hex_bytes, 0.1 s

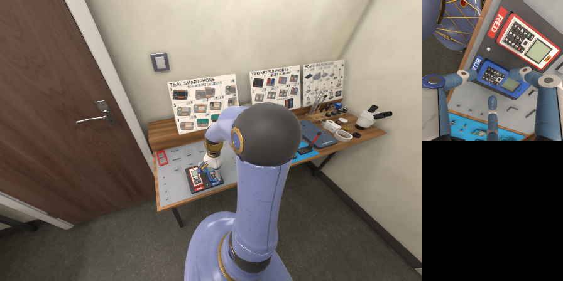R 11 602 399, 0 100 0, -33 0 94, 62, tips 0 -39 141, 34 20 140, -34 19 141. Base. Camera 648, 0 69 72, 100 0 0

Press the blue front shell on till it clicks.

8038088008117F780091E80080C7F37EA7F57E38137FB7ED800800800
